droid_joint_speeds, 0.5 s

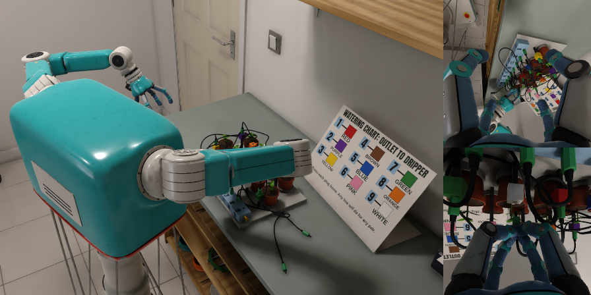R joints 73 33 -100 121 15 -98 77, 444 -123 125, 81 -11 -58, 50 65 58, 1, tips 0 -5 119, 5 0 119, 0 9 121, -10 0 121. L joints 35 77 -30 126 93 -65 -84, 395 255 237, 22 -49 -84, 74 65 -18, 99, tips 0 56 123, 56 0 123, 0 -56 123, -56 0 124. Torso joints 526. Base. Camera -406 -787 1003, 60 54 -59, 67 -74 0

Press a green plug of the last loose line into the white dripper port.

[-0.01, -0.01, 0.00, -0.01, 0.00, 0.00, 0.00, 1.00, 0.000, 0.000, 0.000, 0.000, 0.000, 0.000, 0.000, 0.000, 0.000, 0.000, 0.000, 0.000, 0.00, 0.00, 0.00, 0.00, 0.00, 0.00, 0.00, 0.21, 0.000, 0.000, 0.000, 0.000, 0.000, 0.000, 0.000, 0.000, 0.000, 0.000, 0.000, 0.000, 0.000, 0.000, 0.000, 0.000]
